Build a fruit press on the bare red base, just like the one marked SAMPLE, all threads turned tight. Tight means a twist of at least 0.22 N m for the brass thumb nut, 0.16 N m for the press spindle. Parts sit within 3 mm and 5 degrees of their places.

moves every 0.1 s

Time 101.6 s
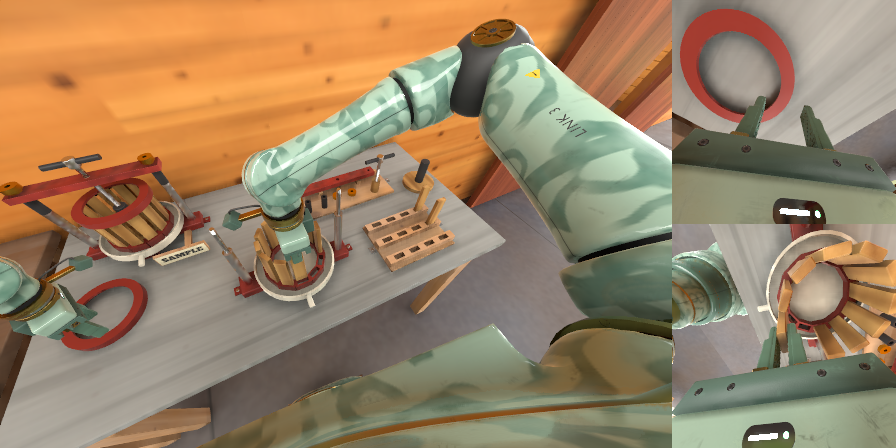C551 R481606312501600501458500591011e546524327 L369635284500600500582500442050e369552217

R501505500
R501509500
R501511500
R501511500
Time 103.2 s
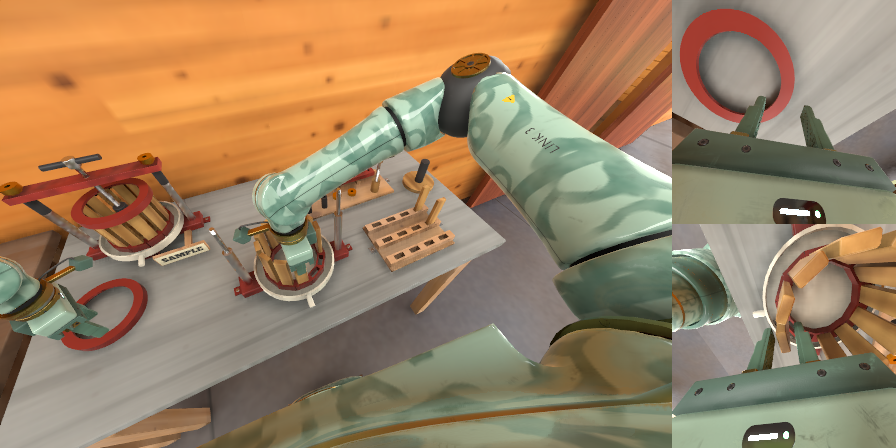C551 R481616312501600501457499590028e545531328 L369635284500600500582500442050e369552217

R501498499
R501489500
R500478500
R501466501
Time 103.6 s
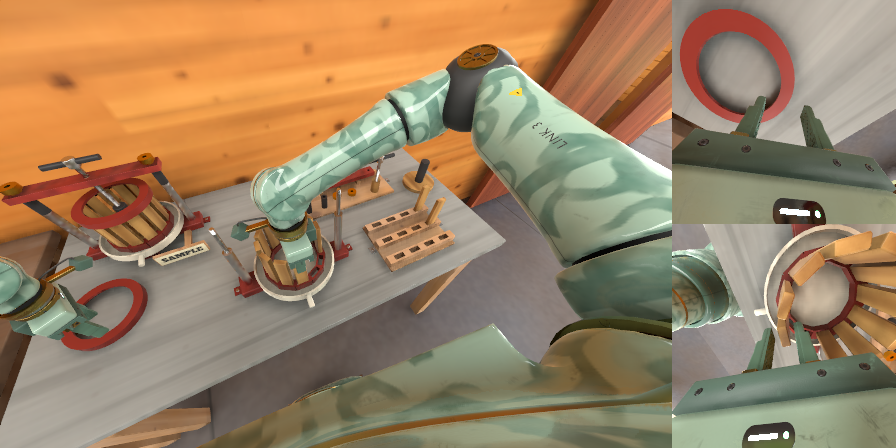C551 R481612312500600501457499590028e546528327 L369635284500600500582500442050e369552217

R505459502
R518464510
R533476518
R544489524
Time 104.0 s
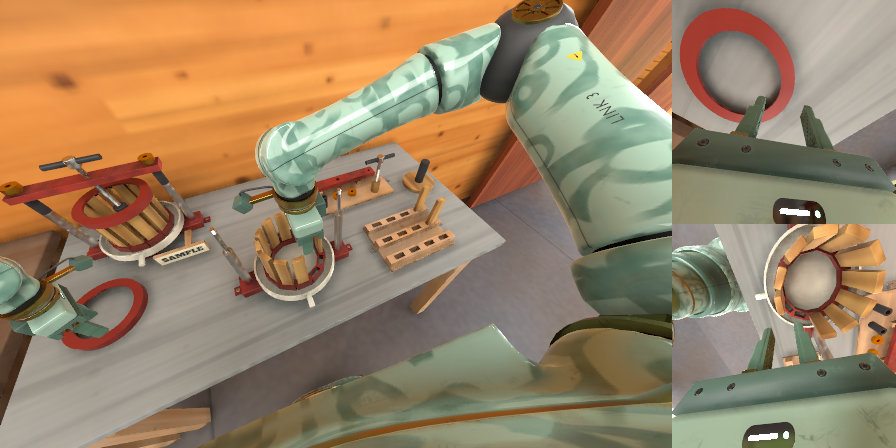C551 R488598316500600501457499590028e556519327 L369635284500600500582500442050e370552217

R549497526
R549500526
R549500526
R549501527
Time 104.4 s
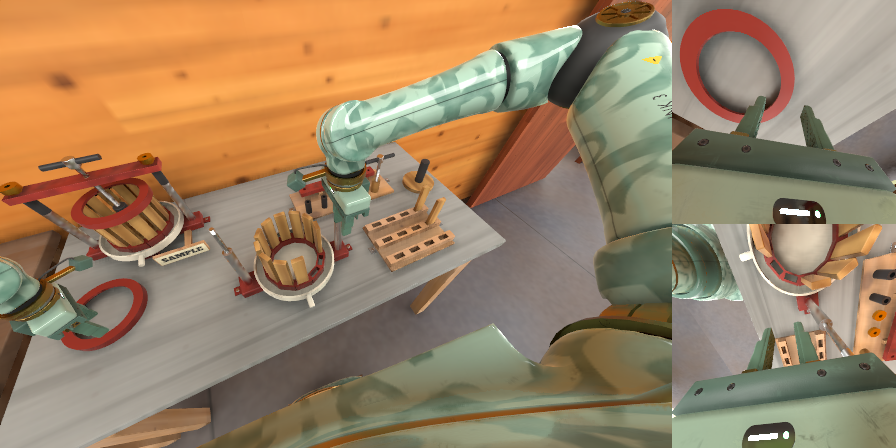C551 R508597327500600501457499590028e578521326 L369635284500600500582500442050e369552217

R549501527e542504486
R549501527
R549500526
R550501526
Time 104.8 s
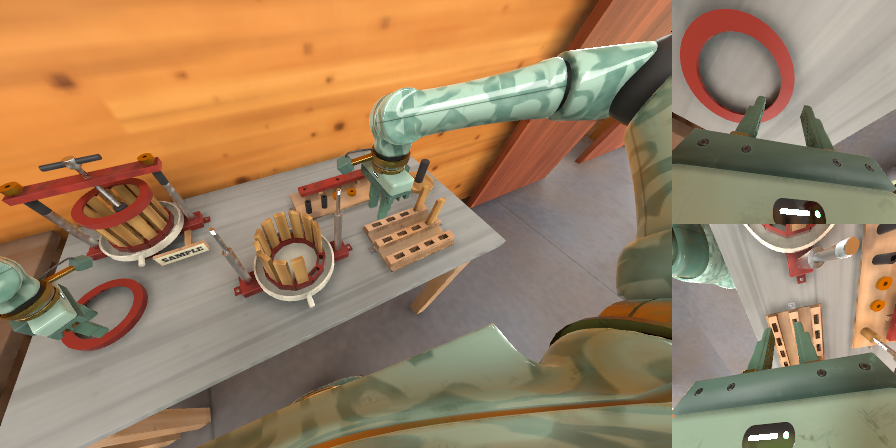C551 R528597339500600500457500590028e596524319 L369635284500600500582500442050e369552217

R549501527
R549501527
R549500527
R548501526
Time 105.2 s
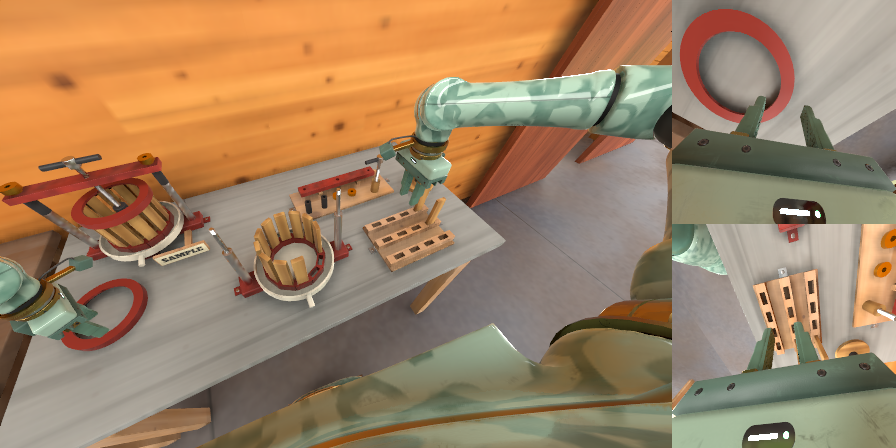C551 R548597351500600500457500590028e608528312 L369635284500600500582500442050e369552217

R549503526
R547509526
R544517524e507506494
R538523521
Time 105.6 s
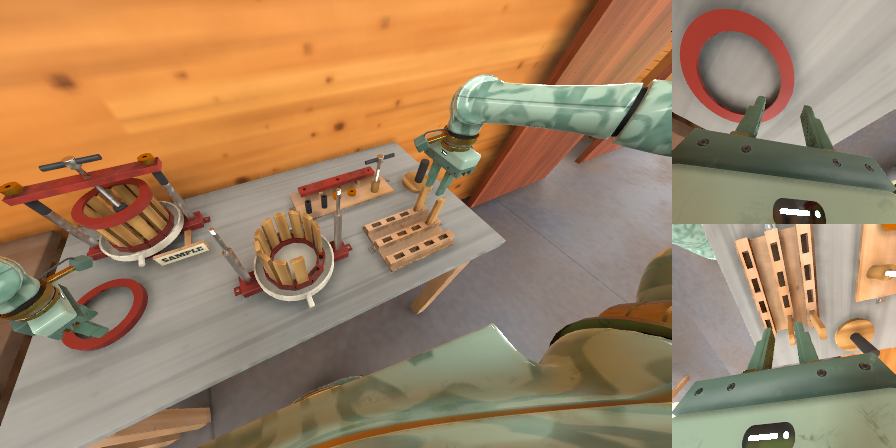C551 R567601362499600500457500590028e614532308 L369635284500600500582500442050e369552217

R531525517
R522521512
R514514508
R507507504
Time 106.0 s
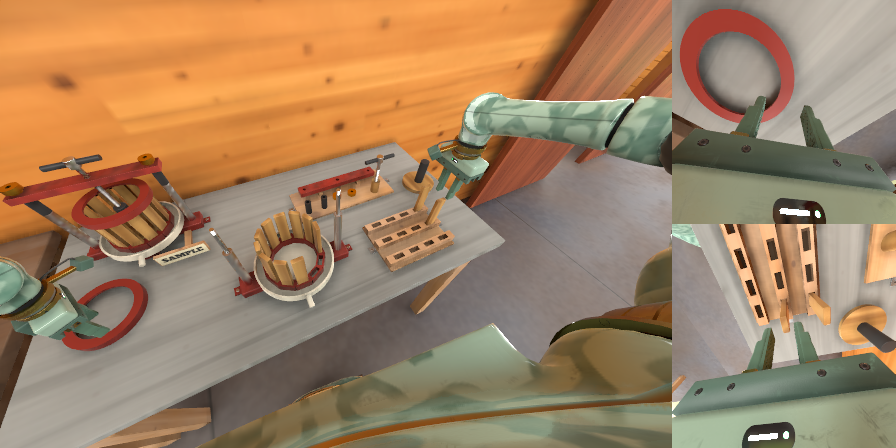C551 R577610368499600499457500590028e613535308 L369635284500600500582500442050e369552217

hold
hold
hold
R500508500
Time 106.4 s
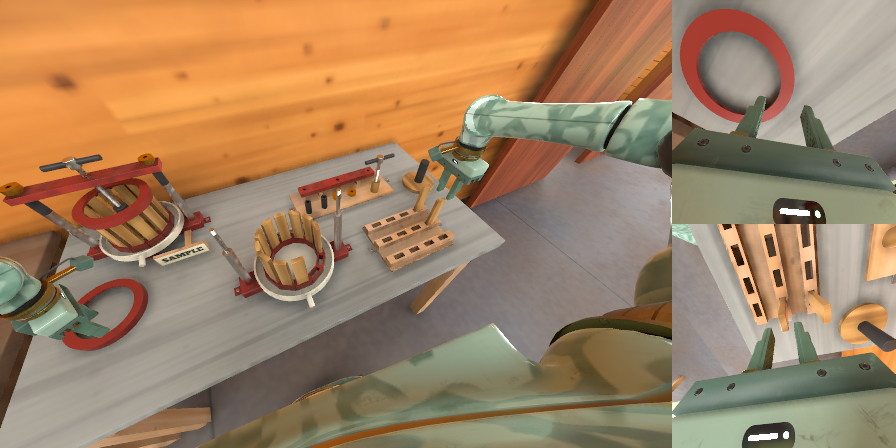C551 R578611369499600500457500590028e613536308 L369635284500600500582500442050e369552217

R500516500
R500522500
R499523500
R499521499501501499500
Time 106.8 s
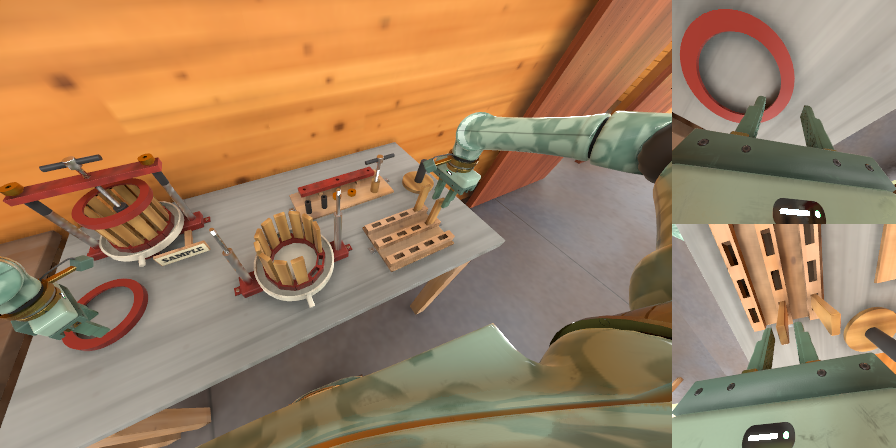C551 R577621369500600500457500590028e612539310 L369635284500600500582500442050e369552217

R500515499
R500508499500500500500
hold
hold
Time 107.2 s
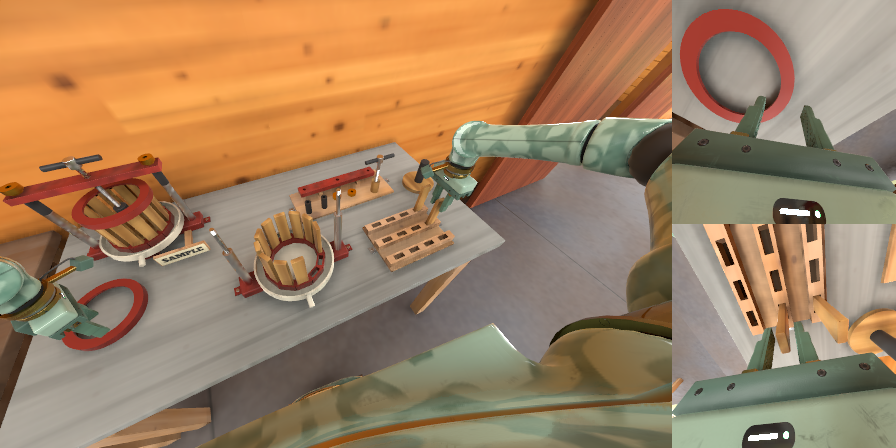C551 R577624369500600500457500590028e611540311 L369635284500600500582500442050e369552217

R500499500500500500472
hold
hold
hold
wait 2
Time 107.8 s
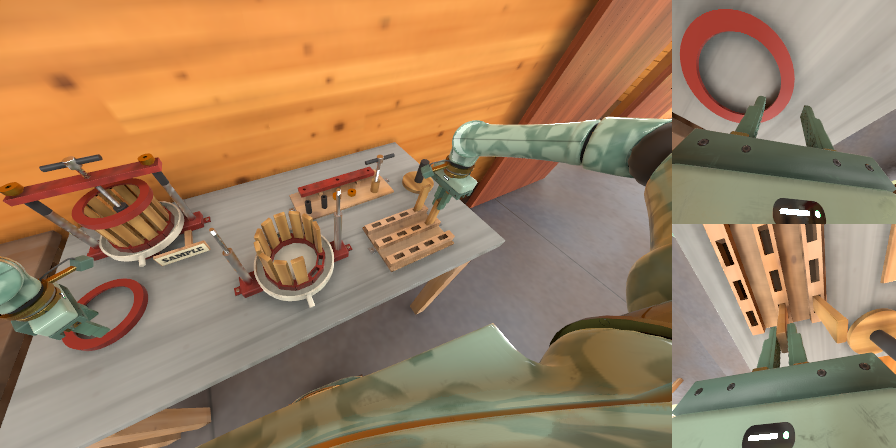C551 R577624369500600500457500590011e611540311 L369635284500600500582500442050e369552217

R500489499
R500478499
R500468499
R497464498
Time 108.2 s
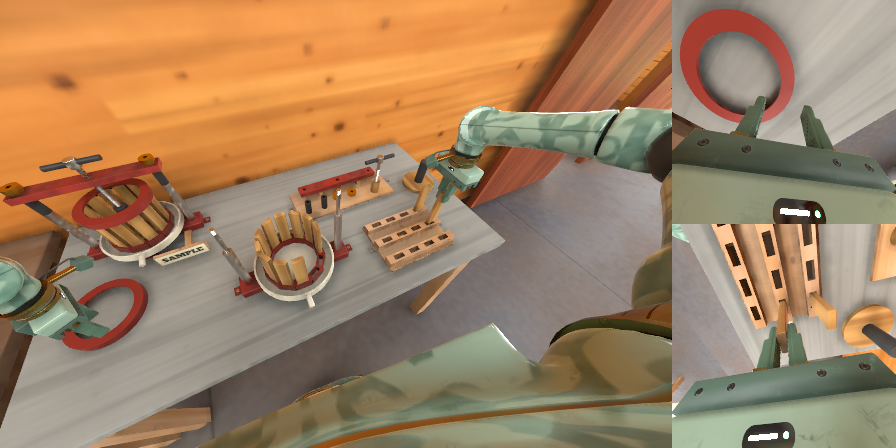C551 R577614369500600500457500590011e613538309 L369635284500600500582500442050e369552217

R488465494500498500500e504486496
R478470489500497500500e500486500
R467474483500496500500
R457477478499495500500
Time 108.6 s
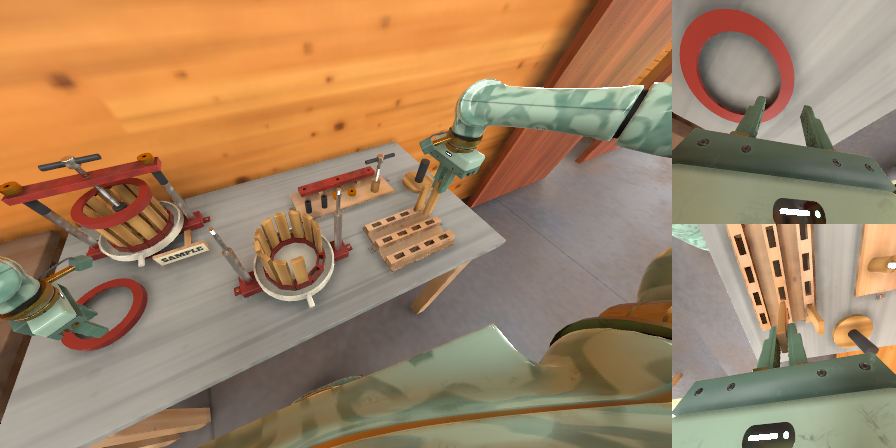C551 R567601363501600501453499588011e614532308 L369635284500600500582500442050e369552217

R454480475499494500500
R453480475499493500500
R453481475499493500500
R452481476499494500500e480484513
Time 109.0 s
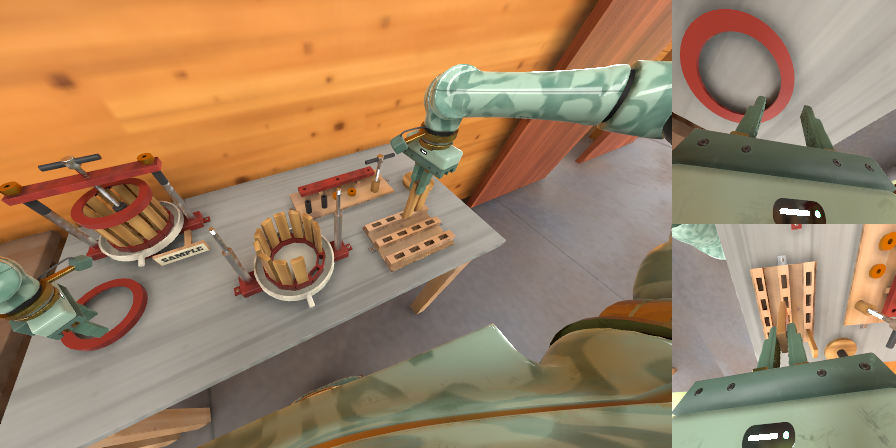C551 R548593352501600501445500583011e609527312 L369635284500600500582500442050e369552217

R453481475500494501500e476483514
R453480475500494501500e476483513
R454481475499494500500e470481514
R453480476499493500500
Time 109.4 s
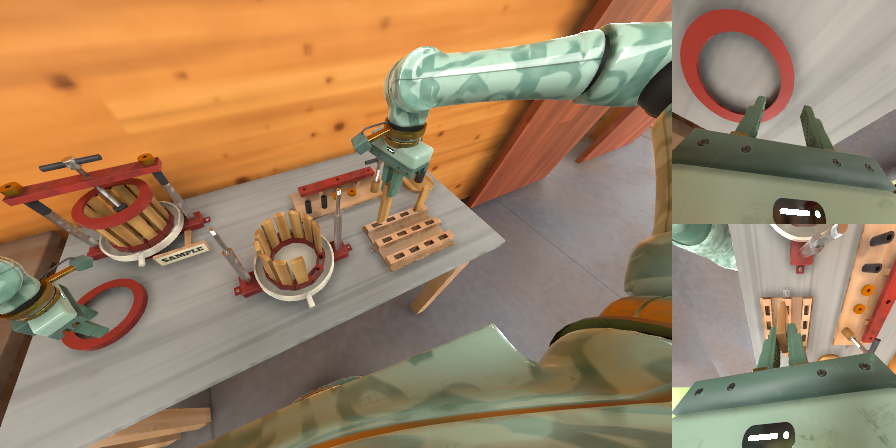C551 R531586343502600501439500579011e598520317 L369635284500600500582500442050e369552217

R454481476500493501500
R453482476500493501500
R453484475500492500500
R452486475500490500500
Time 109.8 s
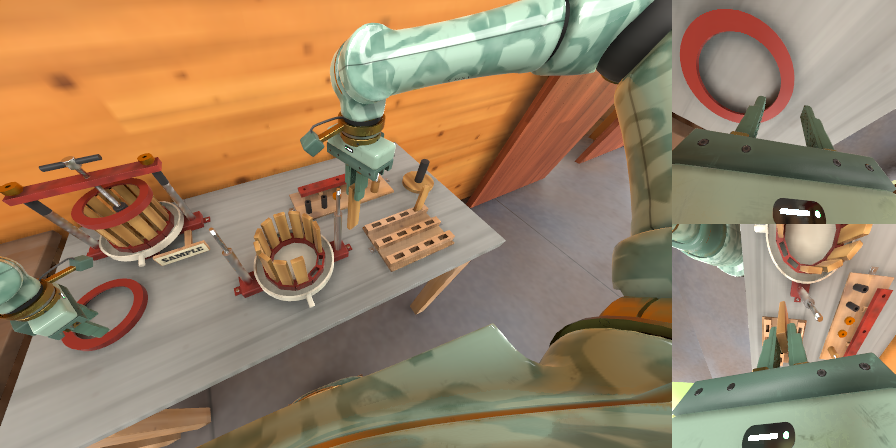C551 R509578331502600502429500571011e582512322 L369635284500600500582500442050e369552217

R452489475499489501500
R454493476499489501500
R461509480500490501500
R471527484500492501500
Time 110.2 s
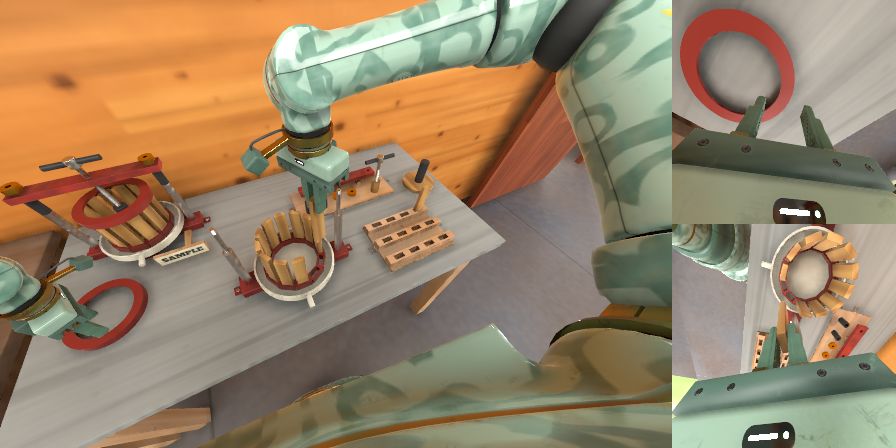C551 R491580321502600501419501559011e564510325 L369635284500600500582500442050e370552218

R485541491
R495547497
R499547498
R499542497e494525505
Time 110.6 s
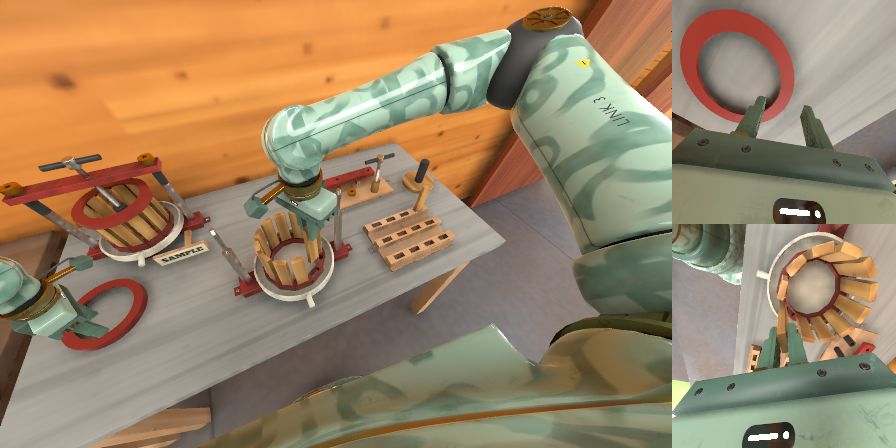C551 R488598319501600501418501557011e557522328 L369635284500600500582500442050e369552217

R499533496e494519503
R499523497e496513502
R500511498
hold
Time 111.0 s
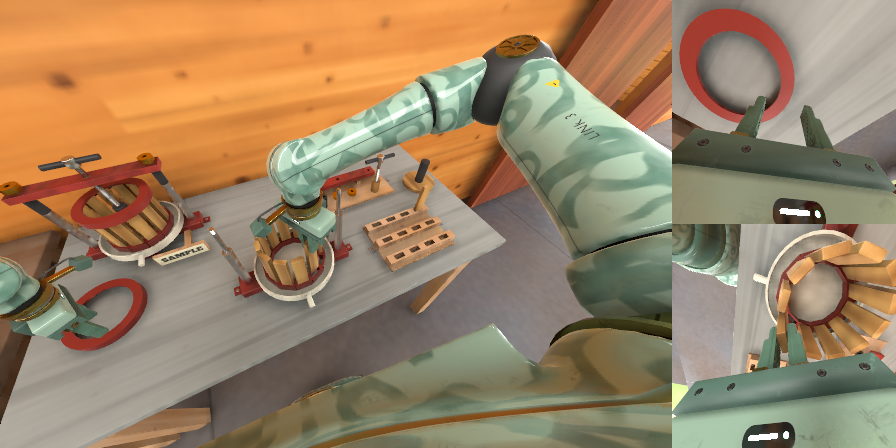C551 R488606318501600501418500557011e555527328 L369635284500600500582500442050e369552217

hold
hold
R501504500
R501509500
R501511500
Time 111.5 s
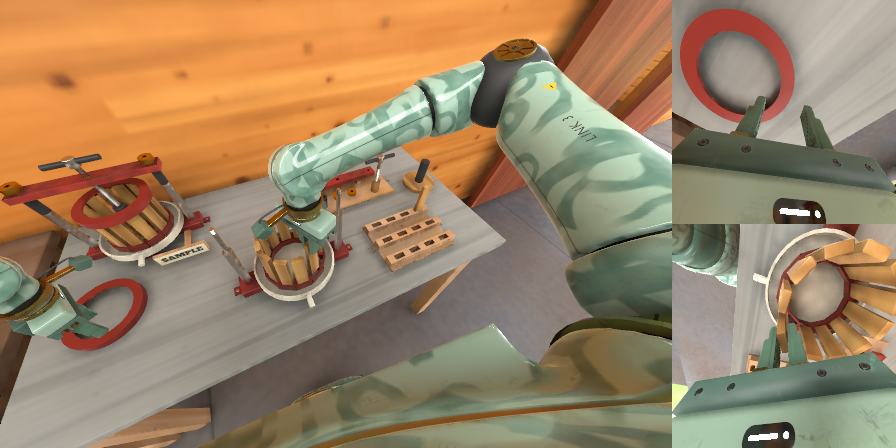C551 R488608318501600501418500557011e555529329 L369635284500600500582500442050e369552217

R501511500
R500511500
R500512500
R500512500
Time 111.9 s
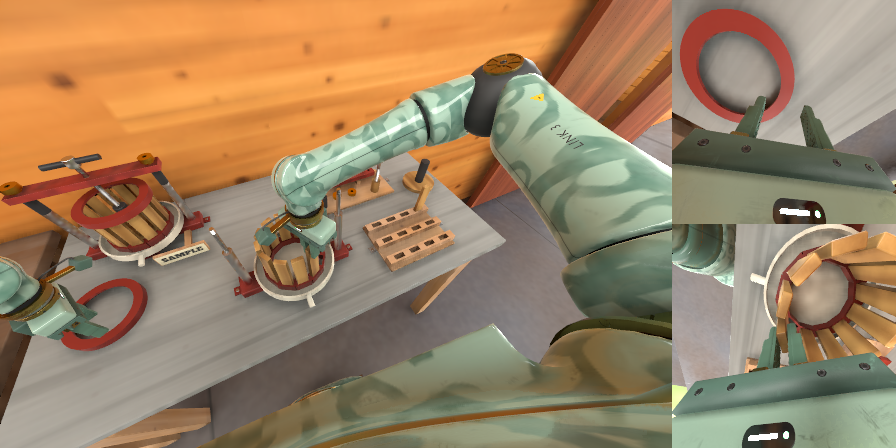C551 R488613318501600501418500557011e554532329 L369635284500600500582500442050e369552217

R500511500
hold
hold
hold
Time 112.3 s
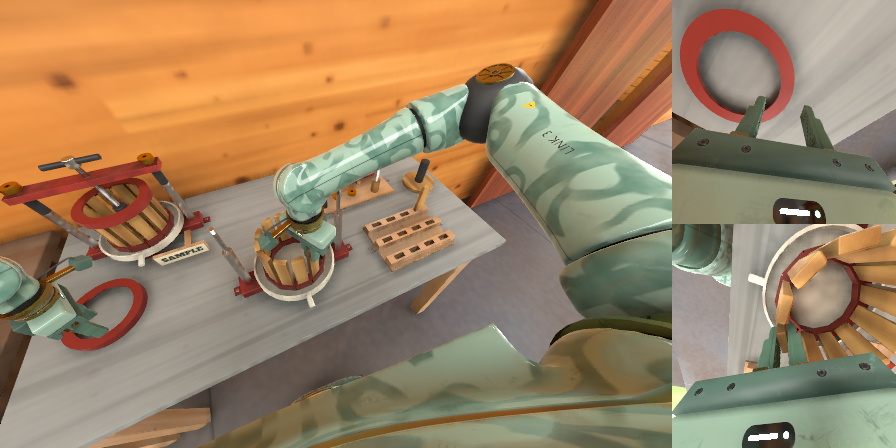C551 R488616318501600501418500557011e554534329 L369635284500600500582500442050e369552217

R501500500500499500517
hold
R500500499
hold
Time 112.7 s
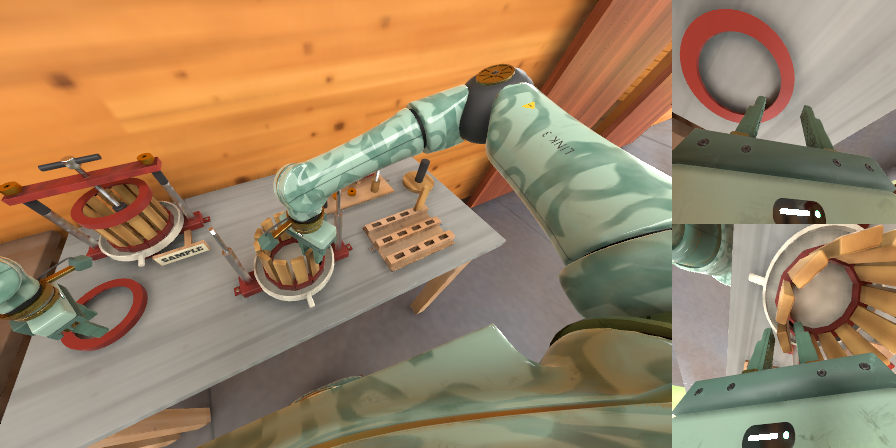C551 R488616318501600501418500557028e554534329 L369635284500600500582500442050e369552217

R500498499
R500490500
R500480500
R501468500
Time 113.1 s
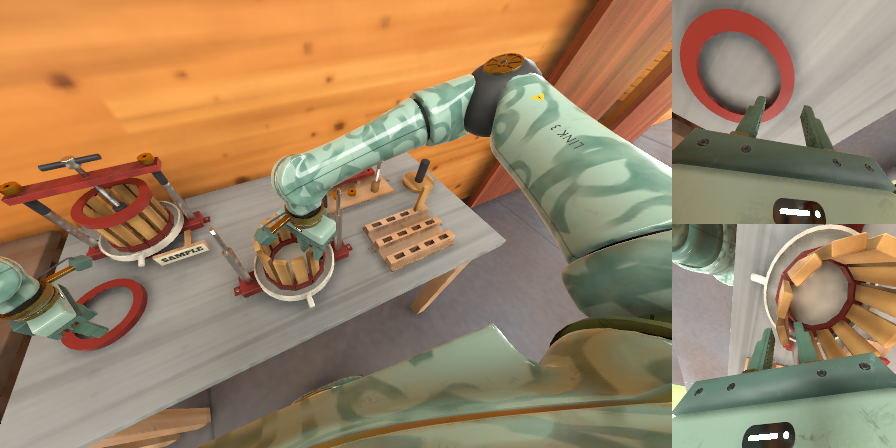C551 R488610318501600501418500557028e555532329 L369635284500600500582500442050e369552217

R503461501500501500500
R515464508500503500500
R529472516500505500500
R540485522500506500500
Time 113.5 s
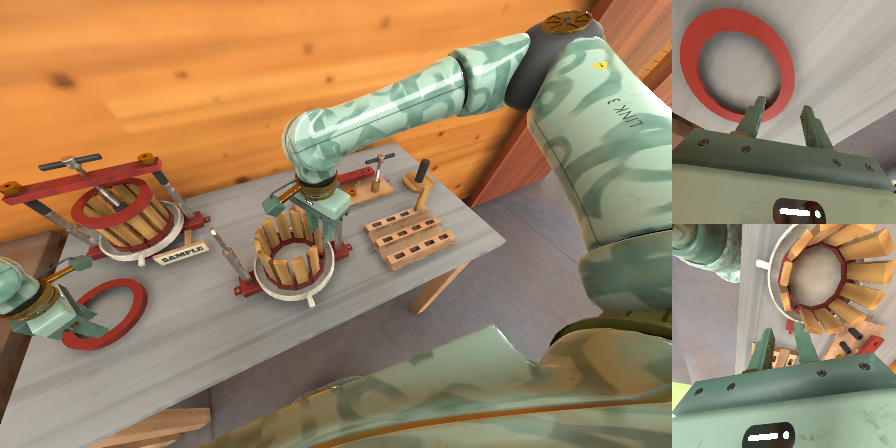C551 R496597323500600501421499561028e563522328 L369635284500600500582500442050e370552217

R545495525500507499500
R545499527500508499500
R544500529500508500500
R544501531500507500500
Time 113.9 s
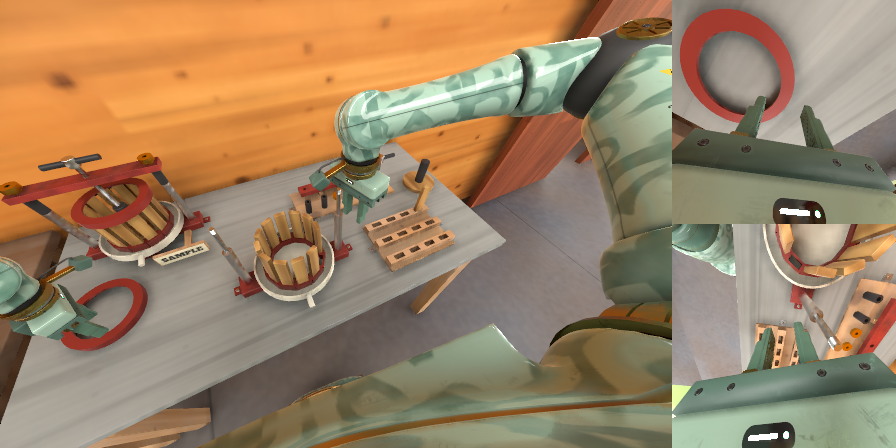C551 R514596335500600501428499569028e582523325 L369635284500600500582500442050e369552217

R543501532500507499500e532503489
R542500533500508499500e527503489
R541500533500508499500e525504489
R541501533500507500500e521504490
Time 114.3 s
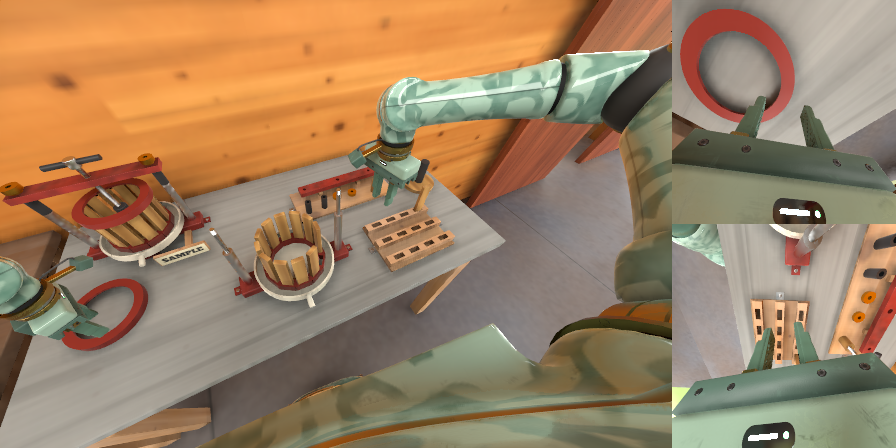C551 R531597350501600500436500577028e595526321 L369635284500600500582500442050e369552217

R540500533501507500500e518506491
R540499534501508499500e515505492
R541500533500508499500
R540501533500507500500
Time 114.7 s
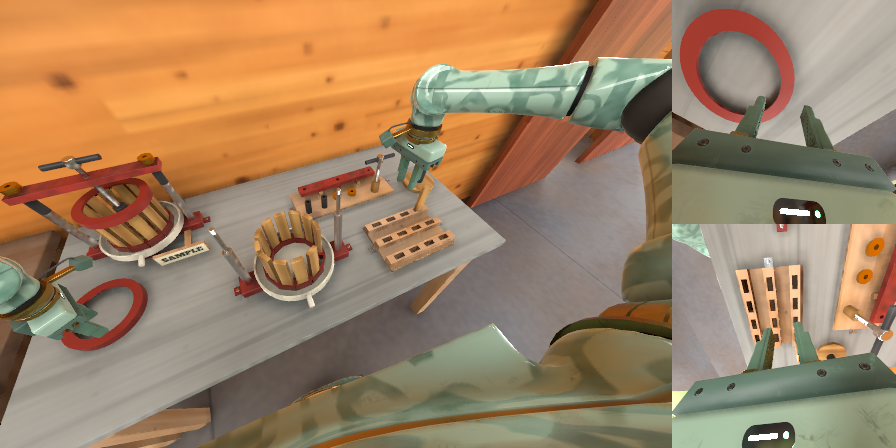C551 R548597364500600500445501583028e601528317 L369635284500600500582500442050e369552217

R540504532501507500500
R539511531501507499500
R538518529501507499500
R531523524501506500500
